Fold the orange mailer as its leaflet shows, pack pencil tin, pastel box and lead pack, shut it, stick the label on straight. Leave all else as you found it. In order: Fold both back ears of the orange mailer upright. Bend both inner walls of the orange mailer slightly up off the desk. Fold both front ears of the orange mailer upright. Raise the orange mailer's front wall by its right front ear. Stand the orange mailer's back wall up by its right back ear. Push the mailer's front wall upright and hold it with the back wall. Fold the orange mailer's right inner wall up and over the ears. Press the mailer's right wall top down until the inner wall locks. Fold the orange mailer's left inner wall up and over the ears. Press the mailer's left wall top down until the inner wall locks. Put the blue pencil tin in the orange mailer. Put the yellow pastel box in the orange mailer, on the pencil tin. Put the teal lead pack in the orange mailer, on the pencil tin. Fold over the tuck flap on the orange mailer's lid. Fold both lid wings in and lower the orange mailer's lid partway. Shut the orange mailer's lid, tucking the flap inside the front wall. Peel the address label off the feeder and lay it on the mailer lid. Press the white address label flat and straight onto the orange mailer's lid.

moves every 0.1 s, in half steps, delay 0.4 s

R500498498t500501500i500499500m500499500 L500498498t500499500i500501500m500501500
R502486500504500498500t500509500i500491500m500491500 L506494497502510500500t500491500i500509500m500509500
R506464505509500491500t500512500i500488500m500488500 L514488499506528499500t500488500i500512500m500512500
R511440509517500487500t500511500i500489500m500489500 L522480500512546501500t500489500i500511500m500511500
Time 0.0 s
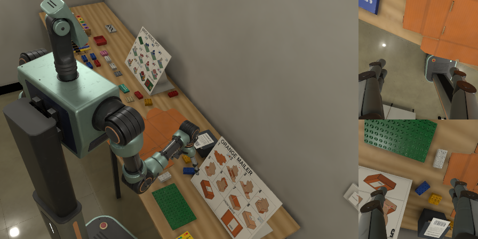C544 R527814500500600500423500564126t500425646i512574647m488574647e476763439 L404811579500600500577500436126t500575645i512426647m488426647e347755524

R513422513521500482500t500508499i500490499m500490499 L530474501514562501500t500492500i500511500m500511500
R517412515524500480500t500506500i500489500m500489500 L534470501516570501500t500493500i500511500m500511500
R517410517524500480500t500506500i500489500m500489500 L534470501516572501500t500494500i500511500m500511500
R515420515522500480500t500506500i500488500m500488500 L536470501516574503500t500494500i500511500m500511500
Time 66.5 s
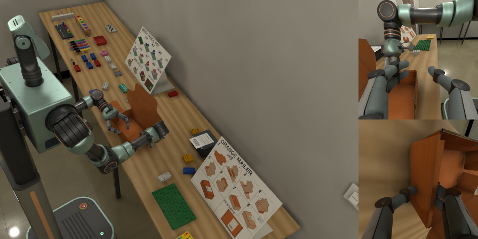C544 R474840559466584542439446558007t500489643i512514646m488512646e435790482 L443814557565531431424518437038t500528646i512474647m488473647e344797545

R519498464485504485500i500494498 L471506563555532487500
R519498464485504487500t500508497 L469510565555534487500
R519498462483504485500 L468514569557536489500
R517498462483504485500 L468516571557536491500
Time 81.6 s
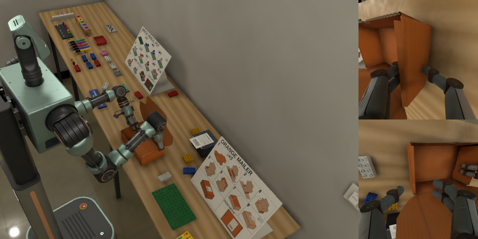C544 R488817534496596528442475577060t500461645i512538646m488538646e434793472 L456840580538581455454559567021t500516645i512478646m488478647e371790558

R464494499516532547500
R464496499516532547500
R464496499516534549500
R464494503514534547500
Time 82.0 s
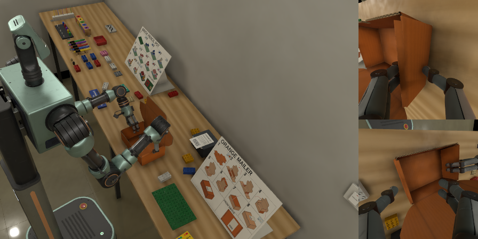C544 R482816535477589539468456584084t500449645i512550646m488550646e439793465 L456840580538581455454559567021t500516645i512478646m488478647e371790558

R462496503514532549500
R458498508514532549500
R457498514510530549500
R452502524506526552500
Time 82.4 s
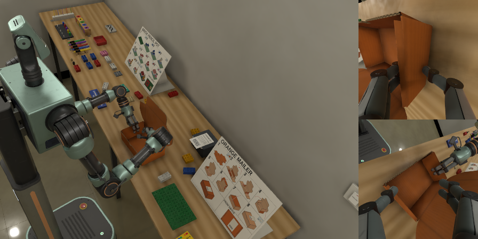C544 R474814535460573556507442581084t500449645i512550646m488550646e441793453 L456840580538581455454559567021t500516645i512478646m488478647e371790558

R447506535503522554500
R441510543499518556500
R440514549497514556500
R440514553495514557500
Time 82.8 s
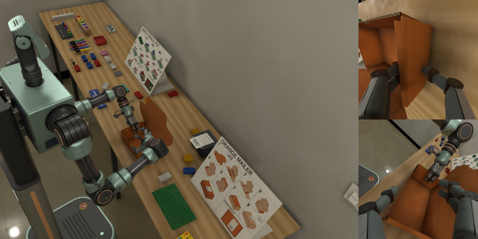C544 R465814538451551571546446570085t500449645i512550646m488550646e436794444 L456840580538581455454558567021t500517645i512478646m488479647e371790558

R440514553497514554500
R440516555498510546500
R445518557499508534500
R454518554502504518500
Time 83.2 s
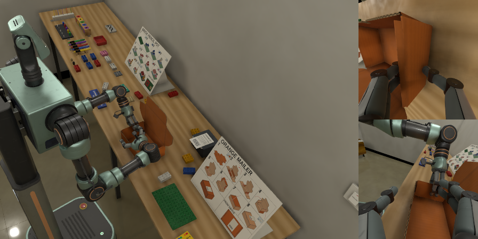C544 R453816547444530577573473563085t500449645i512550646m488550646e426796450 L456840580538581455454559567021t500516645i512478646m488478647e371790558

R462520547503502508500
R476522530500500500500
R493522509496500496500
R500520498496500496500
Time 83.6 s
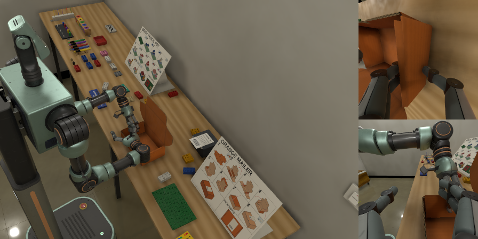C544 R441819560443513581582499557085t500449645i512550646m488550646e415796461 L456840580538581455454559567021t500516645i512478646m488478647e371790558

R500518498
hold
hold
hold
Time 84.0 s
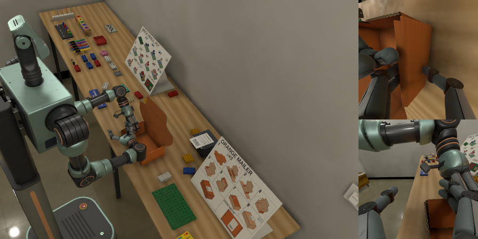C544 R437824565443513581582500557085t500449645i512550646m488550646e412796467 L456840580538581455454559567021t500516645i512478646m488478647e371790558

R500510498 Lt500490496i500509497m500510497
R500514498 Lt500480490i500517494m500518494
R498520496 Lt500473484i500523490m500525490
R498524496 Lt500474485i500521491
R498530496m500503500 Lt500474485i500519492
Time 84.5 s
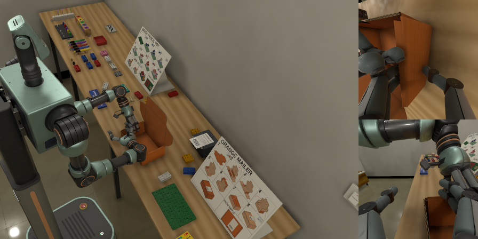C544 R437826565443513581582499557084t500449645i512550646m488550646e413796467 L456840580538581455454559567021t500516645i512478646m488478647e371790558

R497532494 Lt500476487i500515494m500517493
R495538492m500504501
R496540494m500505501 Lm500518492
R496542494m500505501 Li500516492m500519491
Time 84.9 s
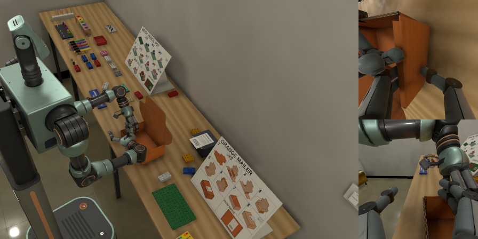C544 R437827566444513582582497557084t500449645i512550646m488549646e414796467 L456841580538581456454558567006t500511642i512487643m488487644e371790558

R496544494m500506501
hold
Rm500507500
Rm500507500
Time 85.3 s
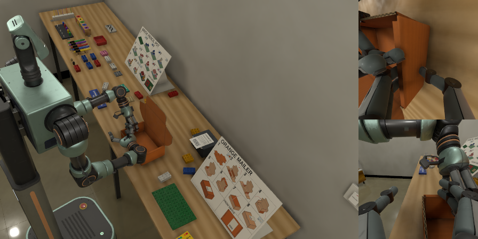C544 R437828566444511582582493557083t500449645i512550646m488548646e414795467 L456841580538582456454558567006t500509642i512487645m488486645e371790558

hold
Rt500505500i500495500m500499500 Lt500483491i500513494m500515493
Rt500506500i500494500m500496500 Lt500494497i500504498m500505498
Rm500495500 Lt500501500i500499500m500499500
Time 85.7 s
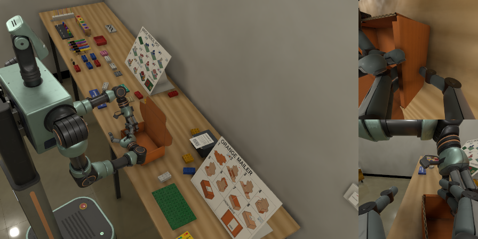C544 R437828566445511583582490556084t500449645i512550646m488549647e415795467 L456841580538582456454557568006t500509642i512487645m488486645e371790558

Ri500496500 Lt500502500i500498500m500498500
Lt500502500i500497500m500497500
Rt500501500 Lt500502500i500496500m500496500
Ri500497500 Lt500514501i500487501m500487500
Rt500509500i500492500m500489500 Lt500528502i500478502m500479501
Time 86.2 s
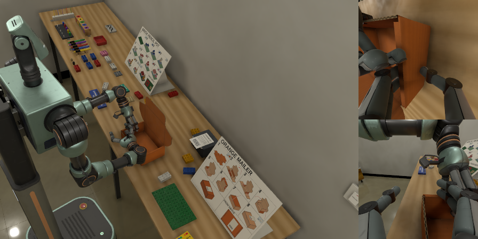C544 R437828566445511583582490556075t500454645i512545646m488546646e415795468 L456841580538581456454558567010t500512643i512486645m488485646e371790558

Rt500516499i500487500m500484500 Lt500535501i500472501m500473501
Rt500499500i500502500m500496501 Lt500529501i500473501m500473501
Rm500497501 Lt500516500i500482500
Rm500496501 Lt500514500
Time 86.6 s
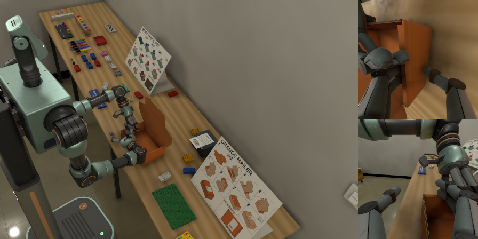C544 R437828566445511583582490556072t500455645i512542646m488547646e415795468 L456840579538581455454558567027t500521644i512478645m488477646e371790558

Lt500515500
Rt500499500m500493501 Lt500516499
Lt500517499
Rm500492501 Lt500518499i500499500
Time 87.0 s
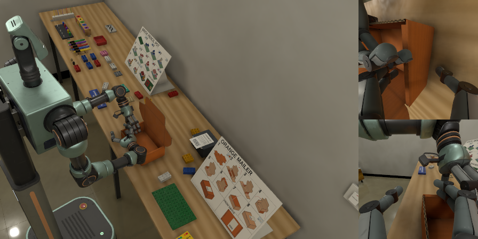C544 R437828566445511583582491556069t500458645i512541646m488547646e415795468 L456839579538581455455559567079t500545645i512449647m488449647e371790558

Rm500491501 Lt500519498
Rm500490501 Lt500520498
Lt500520497
Rm500489500 Lt500521497
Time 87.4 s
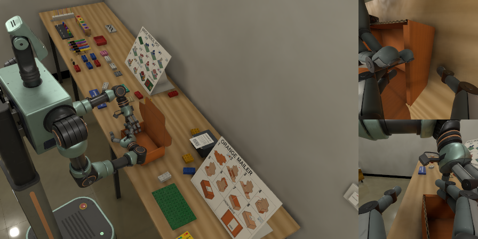C544 R437828566445511583582491556072t500456645i512542646m488547646e415795468 L456839579538581455455559567084t500548646i512447647m488447647e371790558

R494538495m500488500 Lt500521497
R494518495 Lt500522496
R495492490m500487500
R508460477483498509500 Lt500523496
R525432462484500501500m500490500 L497512506t500523496
R541434444485498489500m500502500 L494494504t500524495
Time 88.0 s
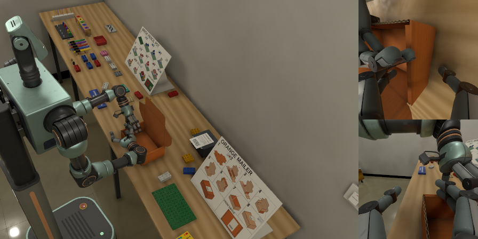C544 R438828566445511583582491556071t500456645i512543646m488546646e415795468 L456838579538581455455559567087t500551646i512447647m488447647e371790558

R555452433484496479500m500507500 L494470503t500524495
R564464430487496471500m500508500 L492440503
R566470428491496465500m500506500 L490414505498494500500t500494502
R566474426493494462500 L469420515498476504500t500483504
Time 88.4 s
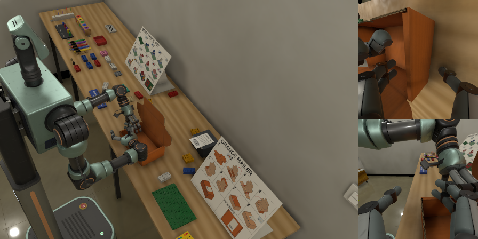C544 R440820561444518581582498557065t500456645i512543646m488534647e413796463 L457838579538581455454558567088t500552646i512447647m488447647e371790557

R568474426495492460500 L448436526501460508500t500482504
R566478430494488456500 L435462536499450512500
R563482436492482453500 L431480542499444514500
R554488447490472451500 L429488542499442514500t500498500
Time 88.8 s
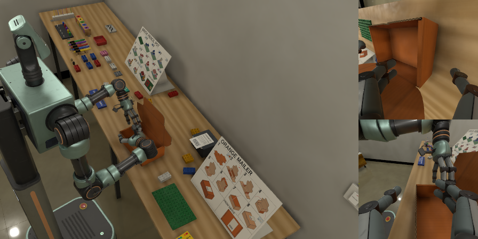C544 R454812546448537577579487560069t500456645i512543646m488541647e423796450 L455826581538581456452558566109t500573642i512447647m488447647e371790557

R544494456490466449500 L429488542499442512500
R537500463488462449500 L427488544499442514500
R529502467488460449500 L429490542499442514500
R526502472488460451500 L431490542499442514500
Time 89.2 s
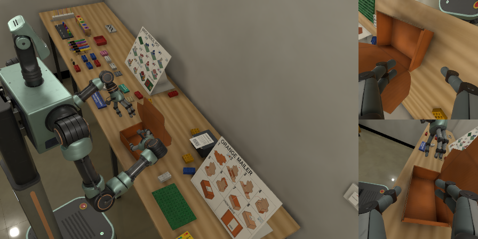C544 R469808531457557570565466568070t500456645i512543646m488543647e439791435 L443817588545585471428553544092t500556646i512447647m488447647e359794557

R524504472488460451500 L431488542499442514500
R526504472488460451500 L431488542499442514500
R524504470488460451500 L435490540499444512500
R524504470488460451500 L445490533499454510500
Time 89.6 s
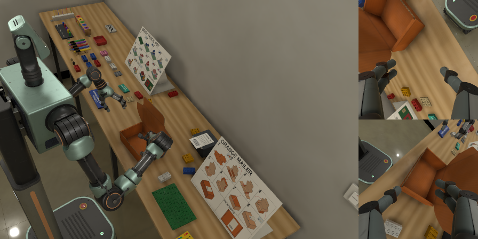C544 R478808522466577554527454584070t500456645i512543646m488543647e447788435 L428814598544589491411545508091t500555646i512447647m488447647e344795560

R524506470488460451500 L458492524501466508500
R524506470488460451500 L477496512501482506500
R524504472488462453500 L492498503500494502500
R520504474488466459500
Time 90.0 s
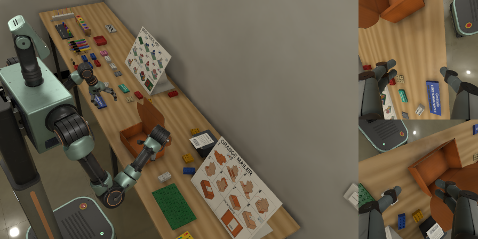C544 R485809515483591538483459590070t500456645i512543646m488543647e447789438 L413812607535593508412536468091t500555646i512447647m488447647e331793566

R514504481491476471500
R507502489497486484500
L500500500
R500498498500500498500
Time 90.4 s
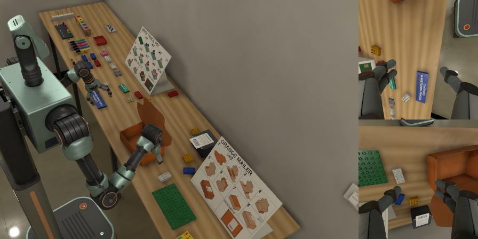C544 R491811509508595529446480582070t500456645i512543646m488543647e441791437 L407811611530595513417532454091t500555646i512447647m488447647e327792570

hold
hold
L498498498
hold
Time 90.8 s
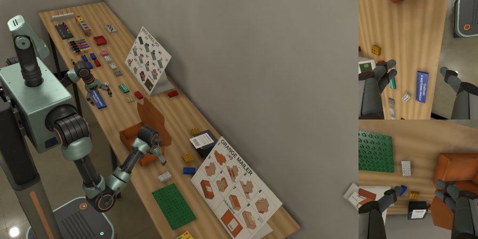C544 R493811506518595527434491575070t500456645i512543646m488543647e438791435 L407811611530595513417532454091t500555646i512447647m488447647e327792570

R498500500
R498500498 L496500498
R498500498
L498498500
hold
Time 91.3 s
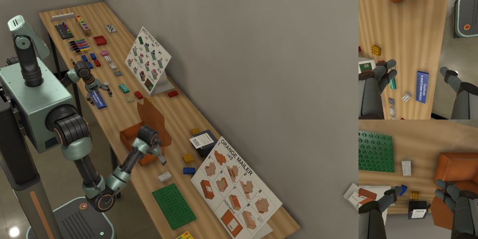C544 R493811506518595527434492575070t500456645i512543646m488543647e438791435 L407811611530595513417532454091t500555646i512447647m488447647e327792570

hold
R500494498 L498494498
R500480498e502482500 L498480498e504484500
R498464498e500466502 L498464498e504466500
R498452500e502458502 L498452498e504458502
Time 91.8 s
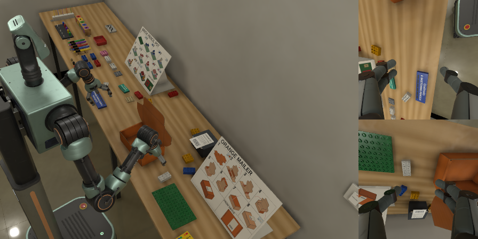C544 R493812506518595527434492575070t500456645i512543646m488543647e438791435 L407811611530595513417532454091t500555646i512447647m488447647e327792570

R498450498e504458502 L498450498e504458504
R498452498e504458502 L498452500e504458504
R498462498e500462502 L498462500e502462500
R498470500e494462501 L498472500e499462492
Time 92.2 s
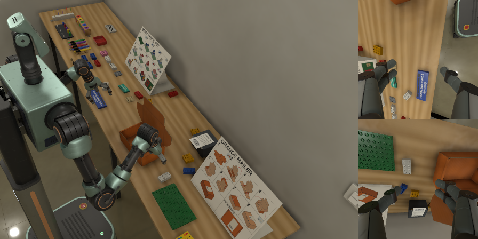C544 R493807506518595527434492575070t500456645i512543646m488543647e438788435 L407807611530595513417532454091t500555646i512447647m488447647e327788570

Re492478501 Le499478492
hold
hold
L500496498
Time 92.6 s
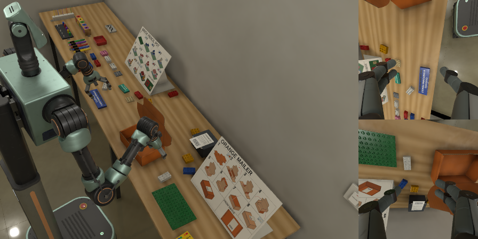C544 R493797506518595527434492575070t500456645i512543646m488543647e439779435 L407797611530595513417532454091t500555646i512447647m488447647e327779571

hold
R500498498 L496502504500500502500
L490512519498500504500
L483526538497500508500
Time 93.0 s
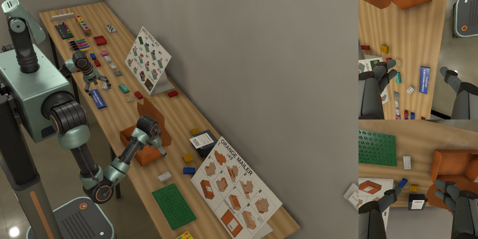C544 R493796506518595527434492575070t500456645i512543646m488543647e438776435 L407796611530595513417532454091t500555646i512447647m488447647e327776570

L477540556495500512500
L472550569493498515500
L470552571493498515500
L470552573493500515500
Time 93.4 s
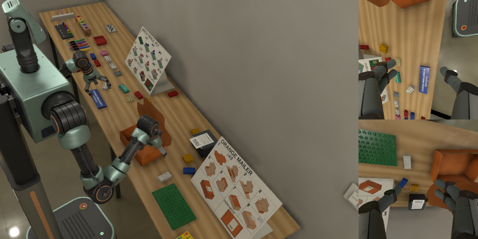C544 R493796506518595527434492575070t500456645i512543646m488543647e438776435 L406797613528595512417531454091t500555646i512447647m488447647e326776572

R498498498 L472550569495500514500
L470552571495500516500
L472550571495500514500
L472548567495498514500
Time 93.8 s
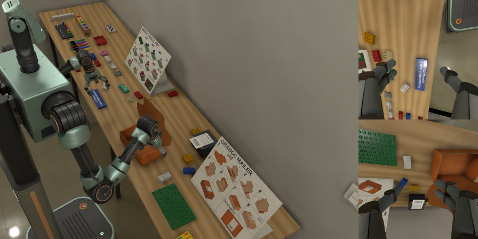C544 R493796506518595527434492575070t500456645i512543646m488543647e438776435 L400808627518598508414519452091t500555646i512447647m488447647e325771581

L476540554495498512500
L483528538497500508500
L491512517
hold
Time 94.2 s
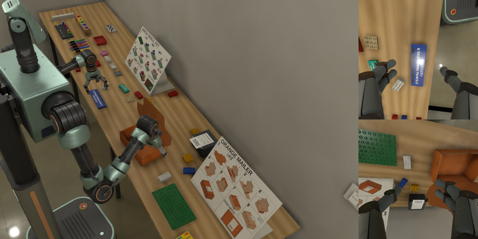C544 R493796506518595527434492575070t500456645i512543646m488543647e438776435 L394820642507600503413507452091t500555646i512447647m488447647e331769588

hold
hold
hold
hold
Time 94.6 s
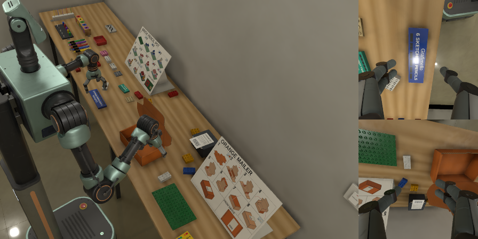C544 R493796507518595527434492575070t500456645i512543646m488543647e438776435 L390826651500600499413500451091t500555646i512447647m488447647e336767592

hold
hold
L500498500
hold
hold
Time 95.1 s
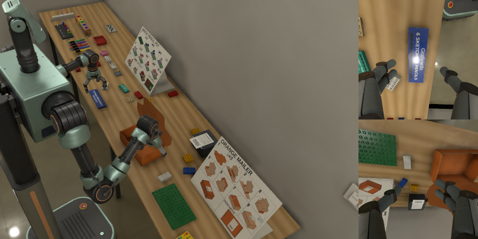C544 R493796506518595527434492575070t500456645i512543646m488543647e438776435 L390826651500600500413500451091t500555646i512447647m488447647e336767592

hold
L500514500t500496500i500504500m500504500
L502534500
L502550502t500496500i500504500
L504556504t500497500i500505500m500504500
L502554500m500504500
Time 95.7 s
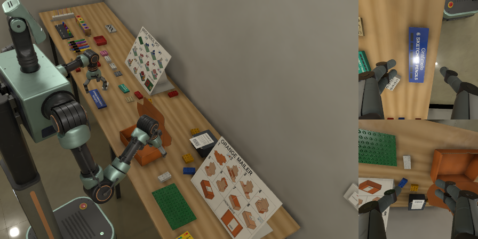C544 R493796506518595527434492575070t500456645i512543646m488543647e438776435 L390826651500600500413500451091t500555646i512447647m488447647e337767592

L500544498t500498500i500504500m500504500
L498530498t500497500m500503500
L498518500t500497500i500502500
L498510498t500499500i500502500
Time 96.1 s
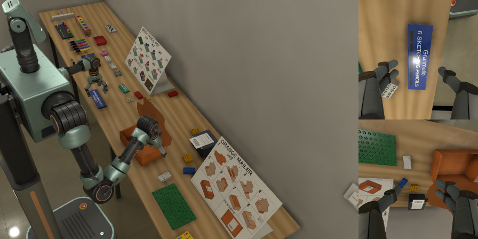C544 R493796506518595527434492575070t500456645i512543646m488543647e438776435 L391837652500600499413500451082t500550646i512451647m488451647e341768591

Lt500491500i500508500m500508500
Lt500498500i500502500m500502500
Lt500491499i500506499m500507499
Lt500497500i500504500m500504500
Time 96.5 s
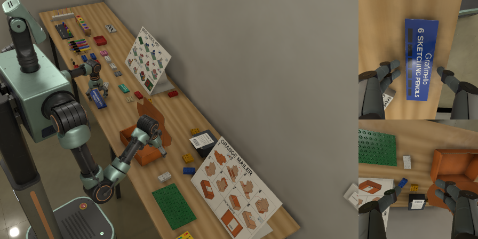C544 R493796506518595527434492575070t500456645i512543646m488543647e438776435 L391844652500600500413500451076t500547646i512455647m488455647e344768590

Lt500489500i500511500m500511500
Lt500497500i500503500m500502500
Lt500491499i500507499m500507499
Lt500486497i500510498m500510498
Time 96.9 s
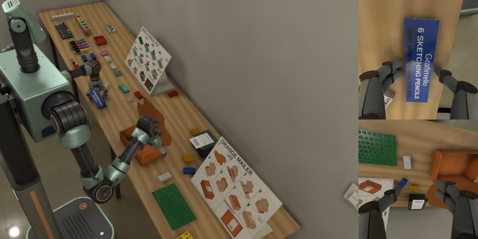C544 R493796506518595527434492575070t500456645i512543646m488543647e438776435 L391845652500600500413500451066t500542646i512459647m488459647e344768590

Lt500483496i500513498m500513498
hold
Lt500482495i500515497m500515497
Lt500482496
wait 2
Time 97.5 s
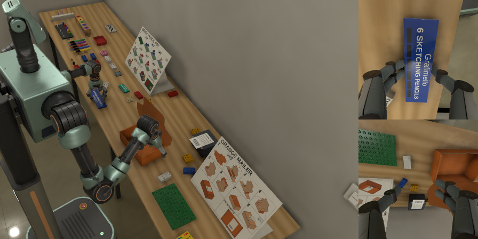C544 R493796506518595527434492575070t500456645i512543646m488543647e438776435 L391845652500600500413500451051t500534645i512466646m488466646e344768590

hold
L500472500
L500446500
L500418498
L499402494
L506402475500498500500
L516418450500494500500
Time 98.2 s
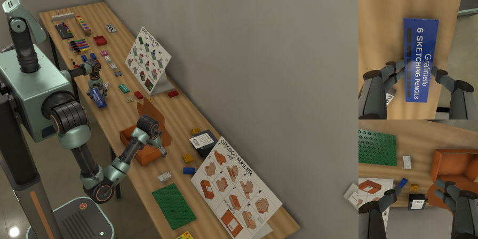C544 R493796506518595527434492575070t500456645i512543646m488543647e438776435 L391841652500600500413500451051t500534645i512466646m488466646e343768590

L526446426502492498500
L532472409502490496500
L536484399502488496500
L534488403502488498500
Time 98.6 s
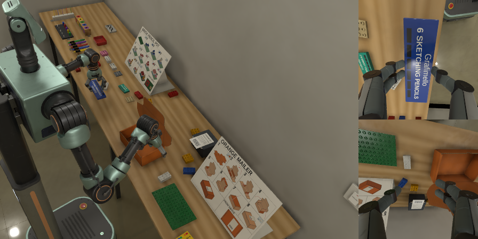C544 R493796506518595526434492575070t500456645i512543646m488543647e438776435 L392822649501600500413501450051t500534645i512466646m488466646e337767591

L534490401502488498500
L532490403502490496500
L527490419500492496500
L521492440500492498500
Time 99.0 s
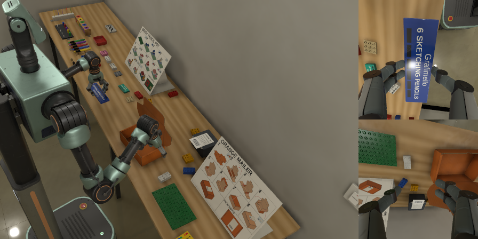C544 R493796506518595526434492575070t500456645i512543646m488543647e438776435 L400816629503600503418504443051t500534645i512466646m488466646e336773582

L509496469
L501498490
hold
L498498500
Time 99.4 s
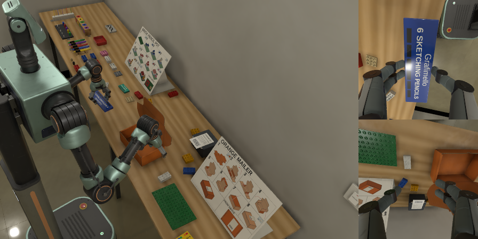C544 R493796506518595527434492575070t500456645i512543646m488543647e438776435 L406814611505600504422507437051t500534645i512466646m488466646e342779564

hold
B498494500
B495483500
B491471499
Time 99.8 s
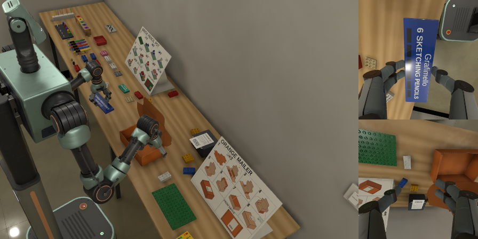C544 R493796506518595527434492575070t500456645i512543646m488543647e438776435 L407814608505600504423506436051t500534645i512466646m488466646e345780559

B488460499
B485451499
B483445499
B481440499
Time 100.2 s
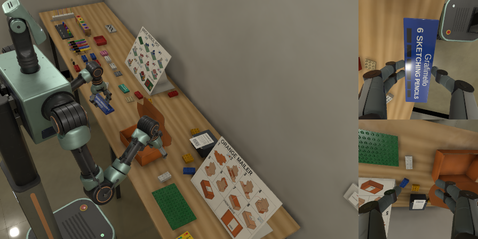C544 R494796503519595526434492575070t500456645i512543646m488543647e439776432 L409814605505600503423506436051t500534645i512466646m488466646e346780556

B481439499
B482440498
B482442498
B484449499
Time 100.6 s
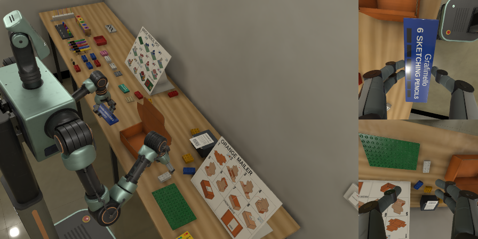C544 R504796480519595526435492575070t500456645i512543646m488543647e447776412 L418814582505600504423506437051t500534645i512466646m488466646e354780537

B487457499
B490466499
B493477499
B496488500
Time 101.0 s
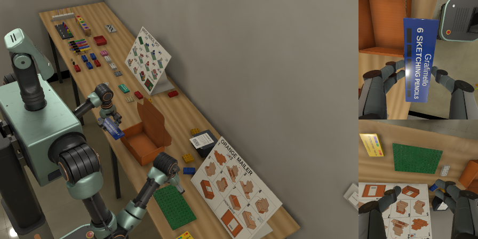C544 R514796454518595527435491576070t500456645i512543646m488543647e457776386 L429814556505600504423506437051t500534645i512466646m488466646e365780511

hold
hold
hold
hold
